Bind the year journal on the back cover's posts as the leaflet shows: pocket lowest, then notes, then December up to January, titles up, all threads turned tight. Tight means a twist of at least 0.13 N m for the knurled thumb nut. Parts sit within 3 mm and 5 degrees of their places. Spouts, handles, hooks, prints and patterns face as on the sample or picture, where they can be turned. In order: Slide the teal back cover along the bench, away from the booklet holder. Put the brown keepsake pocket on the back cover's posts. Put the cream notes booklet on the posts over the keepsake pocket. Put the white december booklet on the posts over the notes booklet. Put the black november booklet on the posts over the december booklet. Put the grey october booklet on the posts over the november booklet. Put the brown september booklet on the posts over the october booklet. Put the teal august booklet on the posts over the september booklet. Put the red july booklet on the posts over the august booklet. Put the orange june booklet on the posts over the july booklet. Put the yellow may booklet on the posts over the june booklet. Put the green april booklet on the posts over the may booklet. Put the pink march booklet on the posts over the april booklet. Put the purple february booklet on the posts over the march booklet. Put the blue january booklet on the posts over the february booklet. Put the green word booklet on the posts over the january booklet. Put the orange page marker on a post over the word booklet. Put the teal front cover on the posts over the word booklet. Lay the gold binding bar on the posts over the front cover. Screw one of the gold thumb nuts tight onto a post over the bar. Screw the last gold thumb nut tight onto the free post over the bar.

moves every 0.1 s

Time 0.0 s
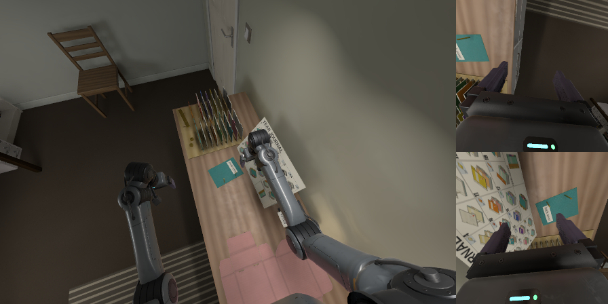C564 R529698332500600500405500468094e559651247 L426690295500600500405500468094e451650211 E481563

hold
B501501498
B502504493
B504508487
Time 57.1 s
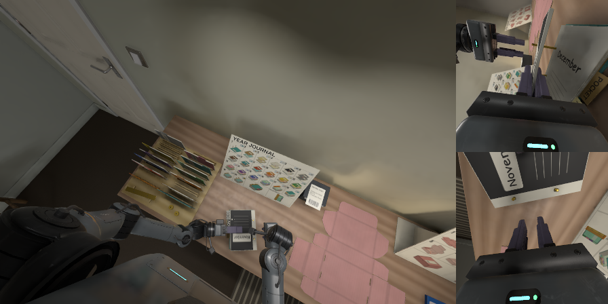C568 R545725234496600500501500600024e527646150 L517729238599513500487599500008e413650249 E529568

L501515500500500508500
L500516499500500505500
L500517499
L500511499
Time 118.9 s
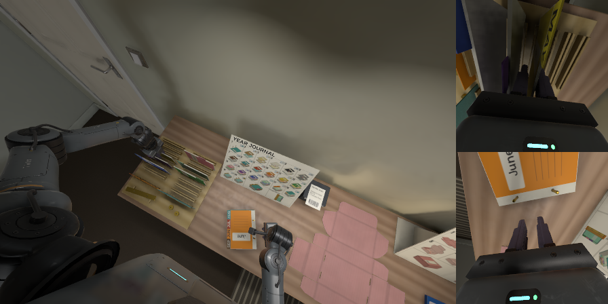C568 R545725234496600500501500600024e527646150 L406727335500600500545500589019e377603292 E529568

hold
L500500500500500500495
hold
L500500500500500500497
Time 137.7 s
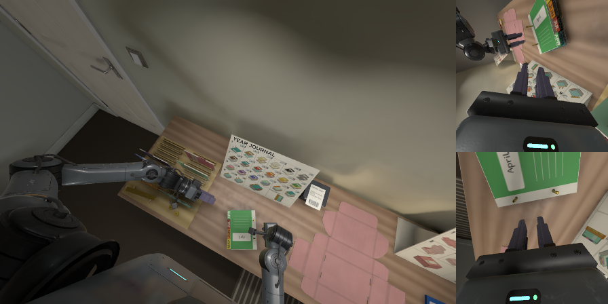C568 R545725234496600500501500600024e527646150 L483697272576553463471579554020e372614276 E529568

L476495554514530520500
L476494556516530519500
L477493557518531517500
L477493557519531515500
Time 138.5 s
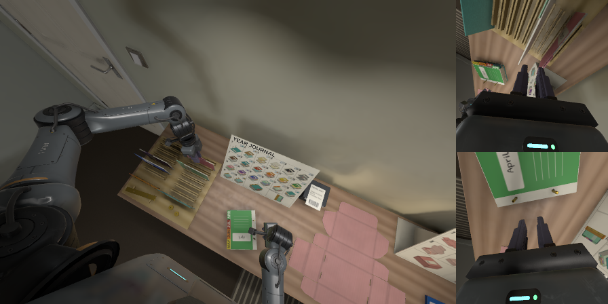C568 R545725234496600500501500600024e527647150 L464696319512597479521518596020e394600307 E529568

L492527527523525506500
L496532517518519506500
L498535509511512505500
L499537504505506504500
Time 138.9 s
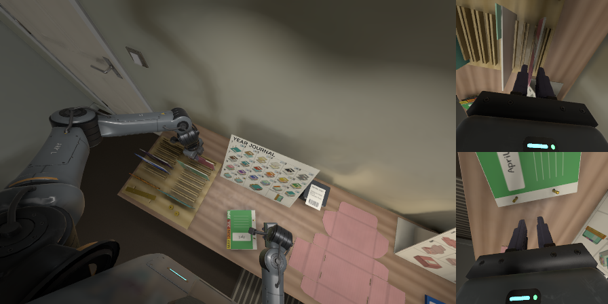C568 R545725234496600500501500600024e527646150 L461710326501600499544500590020e398603307 E529568

L500537501
L501534500
L500530499
L500523499
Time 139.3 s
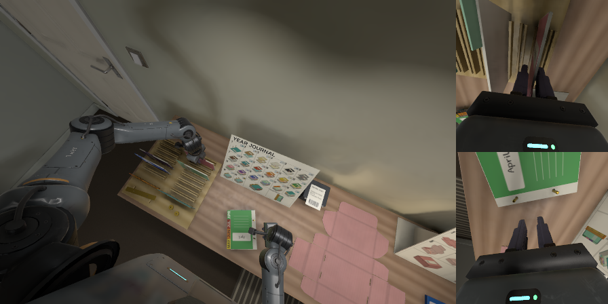C568 R545725234496600500501500600024e527646150 L461724326500600500545500589020e404610306 E529568

L500515500
L501508500
hold
hold
hold
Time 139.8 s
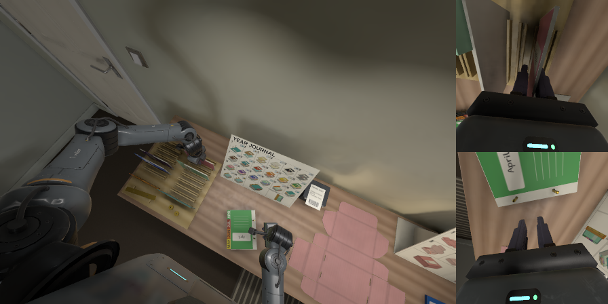C568 R545725234496600500501500600024e527646150 L462727326500600500545500589020e406613305 E529568

L500500500500500500493
hold
hold
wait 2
L500500500500500500495
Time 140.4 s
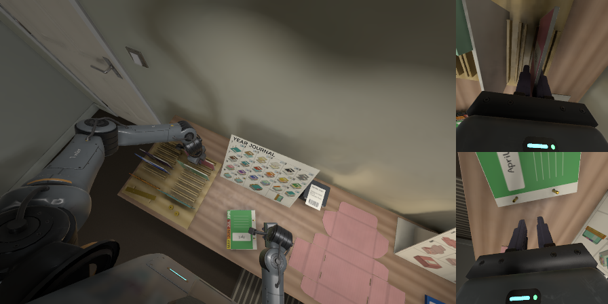C568 R545725234496600500501500600024e527646150 L462727326500600500545500589013e406613305 E529568

hold
L500500500500500500497
hold
hold
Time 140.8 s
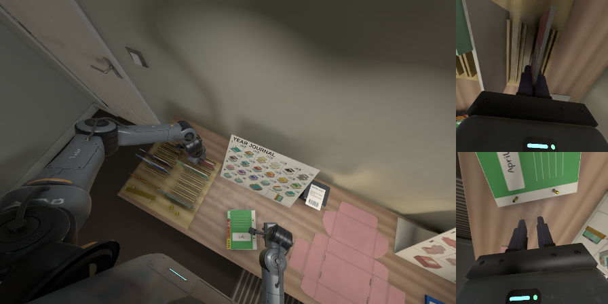C568 R545725234496600500501500600024e527646150 L462727326500600500545500589008e406613305 E529568

L500496500
L500490501
L500478501
L500465500
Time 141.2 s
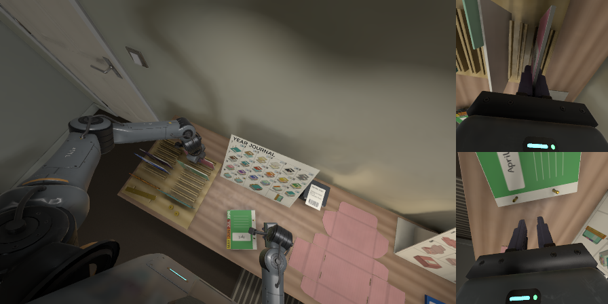C568 R545725234496600500501500600024e527646150 L462720326500600500545500589008e404610306 E529568

L500453500
L500445500
L501442499499498499500
L504444495496495497500
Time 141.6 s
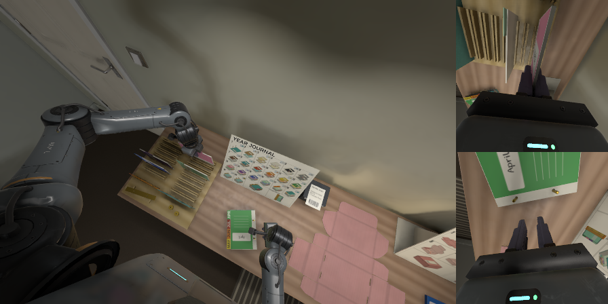C568 R545725234496600500501500600024e527646150 L462696325502600499543500590008e396601308 E529568

L509450486491490493500
L516457477486482488500
L522469467481476484500
L527483459476473483500
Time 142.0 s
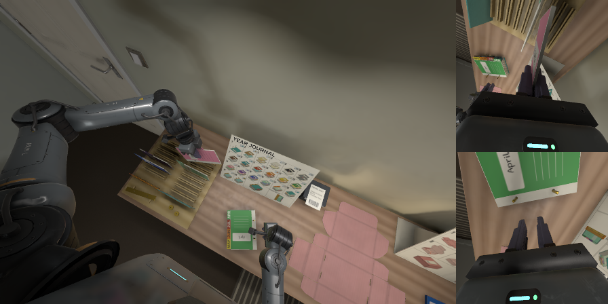C568 R545725234496600500501500600024e527646150 L470679314524595481517516597008e388595305 E529568

L531498454475473483500
L534509452475474483500
L534517450476475484500
L535520450476476485500e492521481
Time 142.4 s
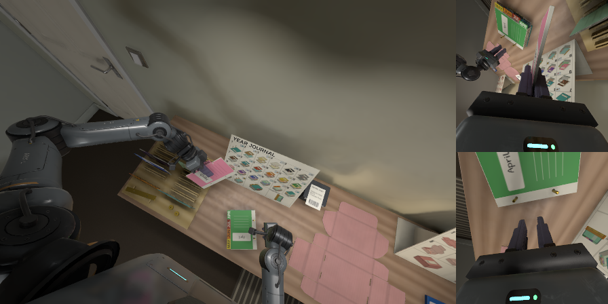C568 R545725234496600500501500600024e527646150 L484684293555575464488550586008e381600297 E529568

L533522450477477486500
L529524451478477487500
L524526450478476488500
L520529451479475490500
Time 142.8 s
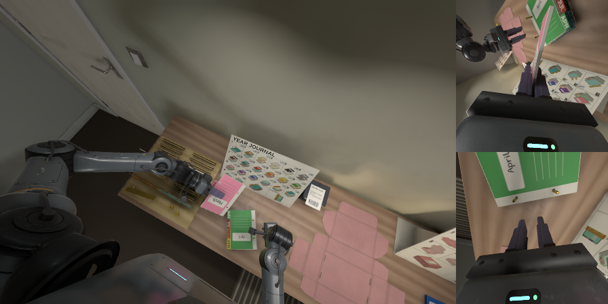C568 R545725234496600500501500600024e527647150 L496694271579551467474578557008e379613287 E529568

L516530452480476491500
L515531453481476491500
L514532454481477491500
L514532454481479490500
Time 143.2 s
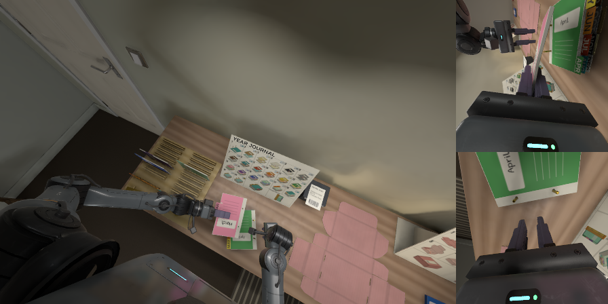C568 R545725234496600500501500600024e527646150 L503708251594531485472594521008e381629267 E529568

L515530459484482489500
L517528468488486489500
L517525479492491490500
L517520490496495491500
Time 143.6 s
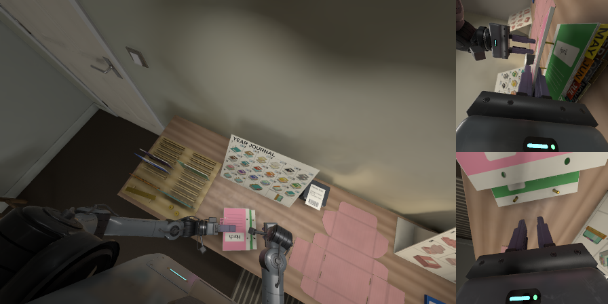C568 R545725234496600500501500600024e527646150 L510719239599514498486599501008e394643246 E529568

L514515496498498494500
L510509499499500496500
L505505500
L502502500
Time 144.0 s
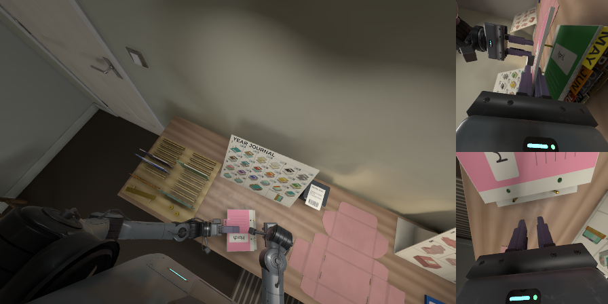C568 R545725234496600500501500600024e527646150 L514723238600508499492600500008e403647242 E529568

hold
hold
L506501500
L511501500
L512501500
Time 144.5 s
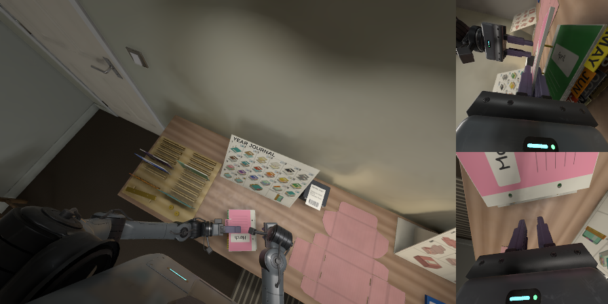C568 R545725234496600500501500600024e527646150 L516723238600509499491600500008e405648242 E529568

L508502500
L504504500500500500500
L501504500
L500506500
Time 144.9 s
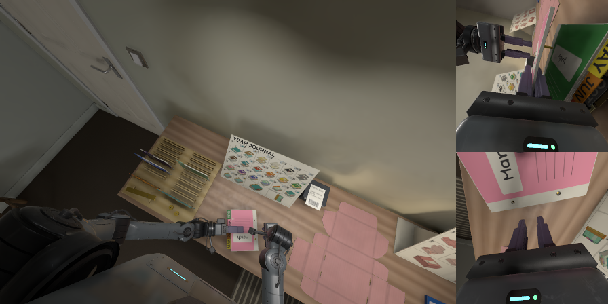C568 R545725234496600500501500600024e527646150 L519724238600508499492600500008e408649242 E529568

L500508500
L501509500500500503500
L501509500500500506500
L500509501500500507500
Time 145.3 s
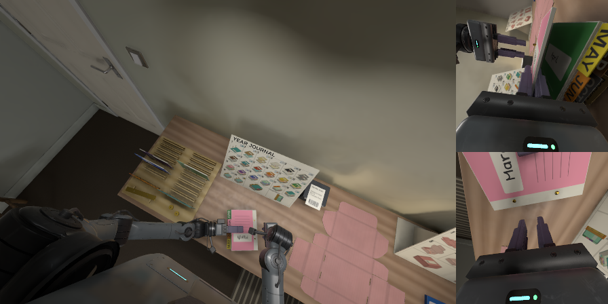C568 R545725234496600500501500600024e527646150 L519728238599513499487599500008e409649242 E529568

L501508500500500506500
L500505500501500504500e499500505
hold
hold
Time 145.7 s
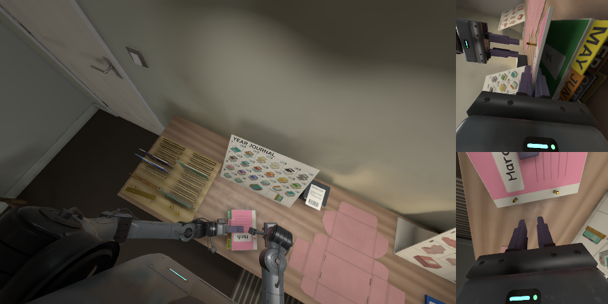C568 R545725234496600500501500600024e527646150 L519730238598519499481598501008e409649243 E529568

hold
L500500500499500500512
hold
L500500500500500500500
hold
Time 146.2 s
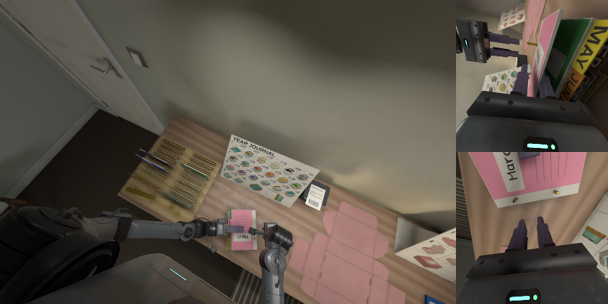C568 R545725234496600500501500600024e527646150 L519730239598519499481598500020e409649243 E529568

L499500500
L495500500
L489500500
L478500500
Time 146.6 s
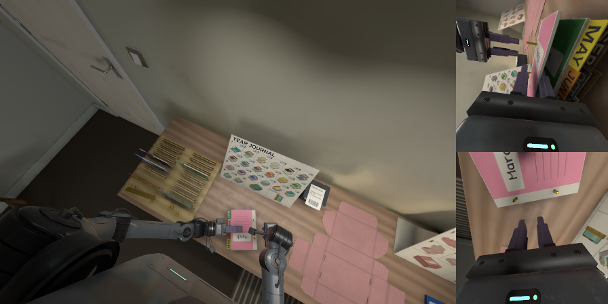C568 R545725234496600500501500600024e527646150 L516731239598519499481598500020e407649243 E529568

L470499500
L463497502501500500500
L463491504503501500500
L468480507506501499500
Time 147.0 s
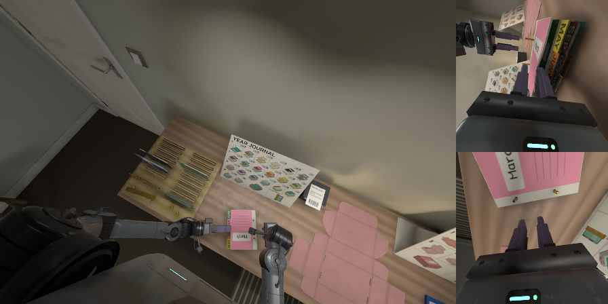C568 R545725234496600500501500600024e527646150 L502729239598519498481598502020e396644244 E529568

L476468511508502499500
L484457516511503499500
L489451520514504499500e466471528
L486455523513507502500e469466535
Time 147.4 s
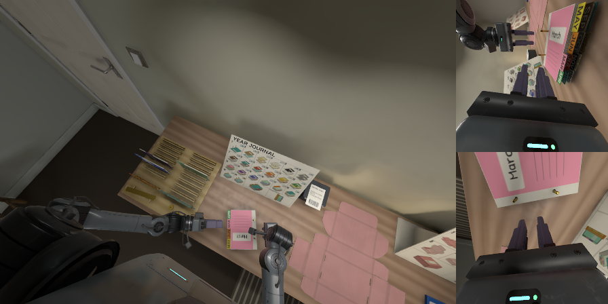C568 R545725234496600500501500600024e527647150 L493711246598519497482596519020e380633253 E529568

L478464526511510505500e472460540
L469476530508514509500
L462486534506518513500
L456492537507520515500
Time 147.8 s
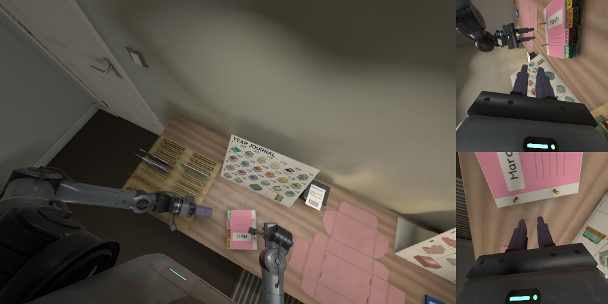C568 R545725234496600500501500600024e527646150 L480699259592534481475590537020e369613272 E529568

L453495538507521515500
L452496538508521515500
L452496539509522515500
L452496539510522514500
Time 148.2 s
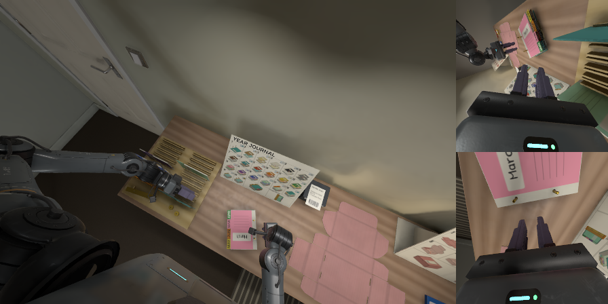C568 R545725234496600500501500600024e527646150 L459697276572557460470577557020e366596284 E529568

L452496541511522513500
L451496541512522513500
L451496542513522512500
L451495543513522511500
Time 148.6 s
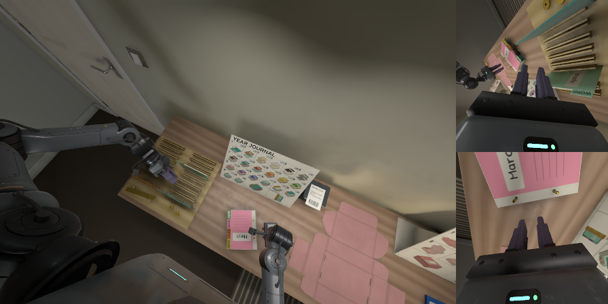C568 R545725234496600500501500600024e527646150 L437695294545577454480559578020e367589288 E529568

L452495543514522510500
L453496543516523509500
L454499543518523507500
L459505541522524505500
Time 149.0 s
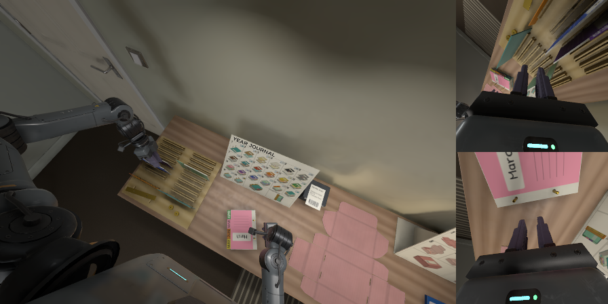C568 R545725234496600500501500600024e527646150 L416692313519591464503536593020e368585291 E529568

L465513536525525503500
L473523528524525504500
L480531522521522506500
L489535514515516506500
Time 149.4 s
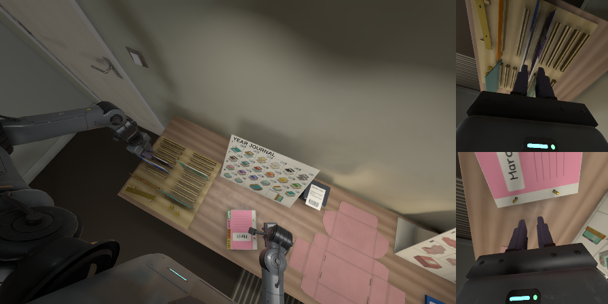C568 R545725234496600500501500600024e527646150 L403701326505600493537505593020e365582288 E529568

L494537507508510505500
L498538503504505502500
L500537501e512522506
L500533500
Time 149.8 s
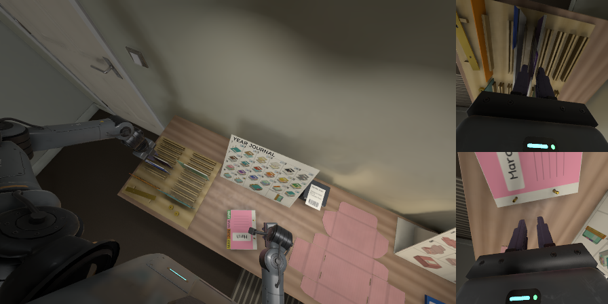C568 R545725234496600500501500600024e527647150 L401717328500600500545500589020e369592290 E529568

L501527501
L500520499
L500512499
L500505500
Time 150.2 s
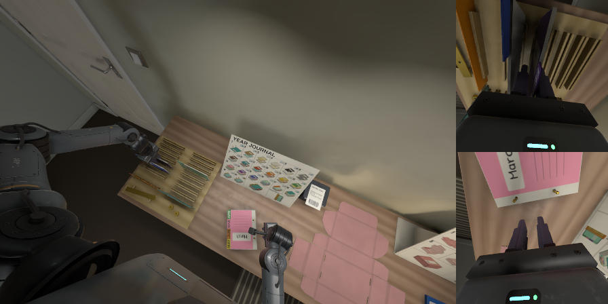C568 R545725234496600500501500600024e527646150 L402726328501600500545500589020e373598291 E529568

hold
L500500500
hold
L500500500500500501493
hold
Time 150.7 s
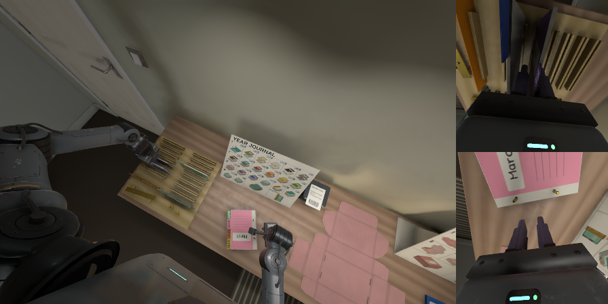C568 R545725234496600500501500600024e527646150 L402727328500600500545500589020e373598291 E529568

L501500500
hold
L500500500500500499495
hold
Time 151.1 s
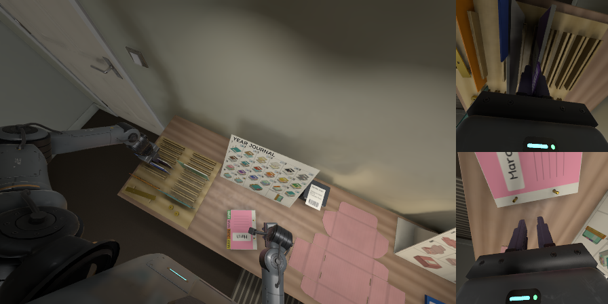C568 R545725234496600500501500600024e527646150 L402727328500600500545500589008e373598291 E529568

L500500500500500500497
hold
L500499500
L500493500
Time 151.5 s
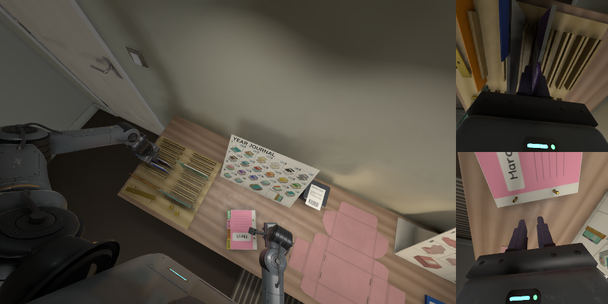C568 R545725234496600500501500600024e527646150 L402726328500600500545500589008e373598291 E529568

L500485500
L500471501
L500459501
L499448501
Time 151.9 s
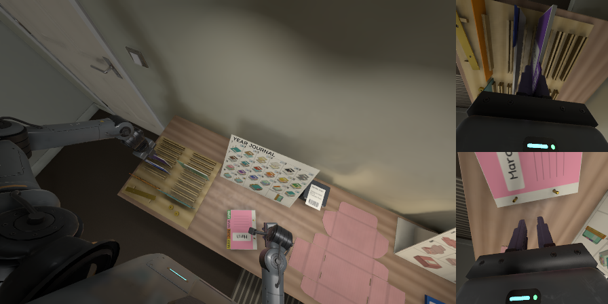C568 R545725234496600500501500600024e527646150 L402712328500600501545499589008e368590290 E529568

L501443499499499500500
L505444497498497498500
L512448493495495496500
L524455487491490492500
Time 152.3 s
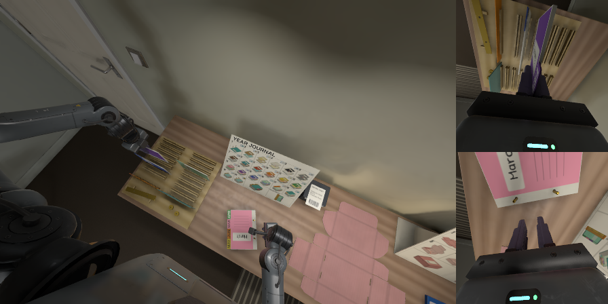C568 R545725234496600500501500600024e527646150 L406687326504600496539502592008e362575286 E529568

L536464480488484489500
L546474475484481488500
L553483472482479487500
L557492471483480487500
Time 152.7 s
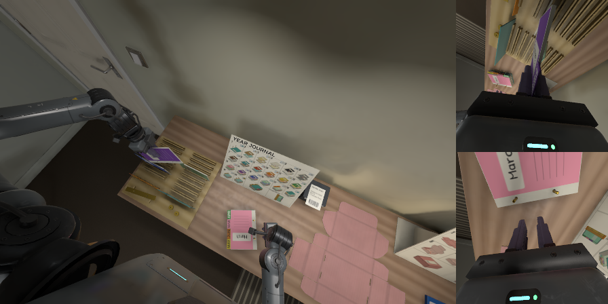C568 R545725234496600500501500600024e527646150 L426677314526594478513519597008e362573285 E529568

L557500469484483489500
L557507470486485490500
L556511471487486491500
L555512471487487491500
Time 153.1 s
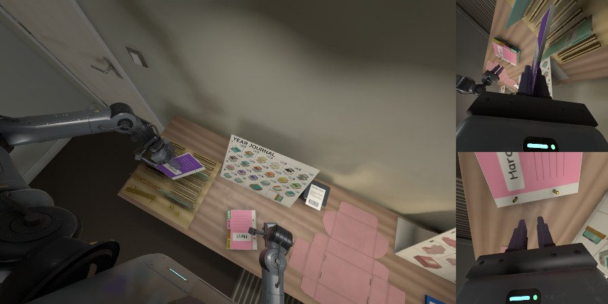C568 R545725234496600500501500600024e527646150 L451680301545583467495539592008e365581289 E529568

L556512471487487491500e514526509
L556511472487487492500
L555511472487488492500
L554512471487488492500
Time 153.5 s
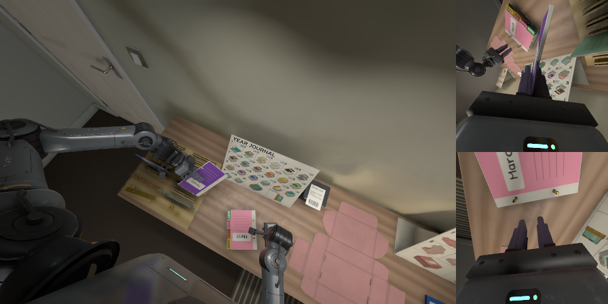C568 R545725234496600500501500600024e527646150 L476685288562569462485558580008e372595292 E529568

L552512471487487492500
L546515469486485492500
L538520465485483492500
L528524459484480493500
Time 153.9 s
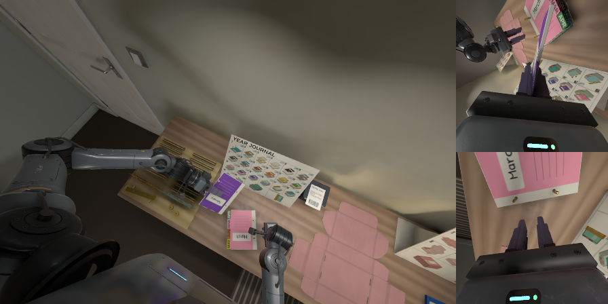C568 R545725234496600500501500600024e527647150 L495693274578552465476576560008e379611288 E529568

L520528456482478493500
L515530455481477492500
L513531454482477492500e507537454
L512531454482478491500e512537450
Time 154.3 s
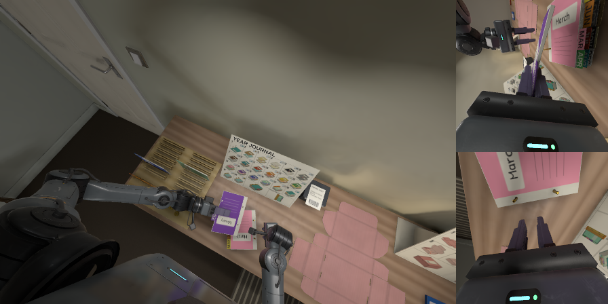C568 R545725234496600500501500600024e527647150 L503705253592534482471592526008e381627271 E529568

L513531457483480490500e518536445
L515530465486485489500
L516527474490489489500
L516523485494493491500
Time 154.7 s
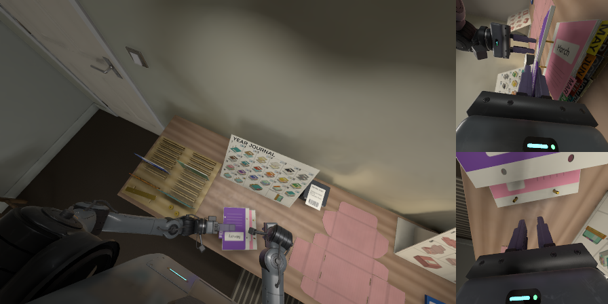C568 R545725234496600500501500600024e527646150 L509718239599516497484599501008e392642249 E529568

L515518493497497493500
L512512499500499495500
L508507500500500497500
hold
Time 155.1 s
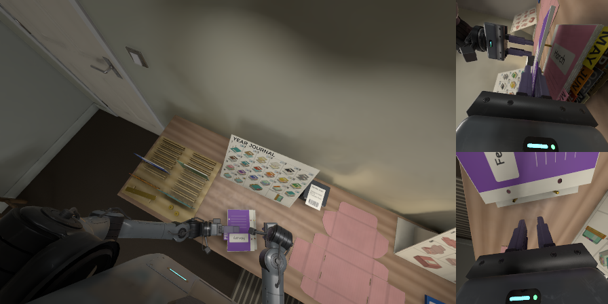C568 R545725234496600500501500600024e527647150 L514722238600508499492600500008e403647244 E529568

L501501500
hold
hold
L505500500
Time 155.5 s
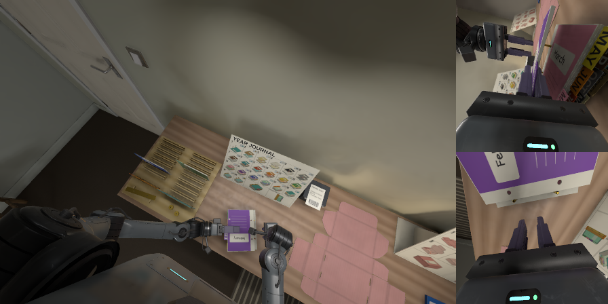C568 R545725234496600500501500600024e527646150 L514723239600509498491600500008e403647244 E529568

L509501500
L511502500
L508502500
L504503500
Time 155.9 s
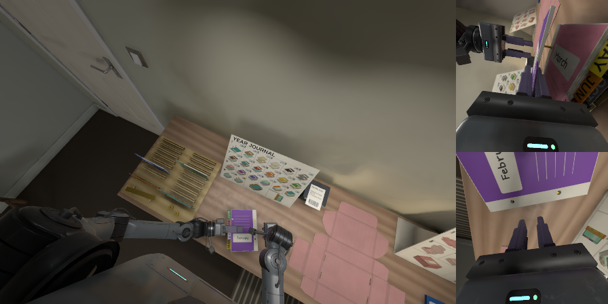C568 R545725234496600500501500600024e527646150 L518723239600509498491600500008e406648243 E529568

L501504500
L501506500
L500509500
L500511500500501505500
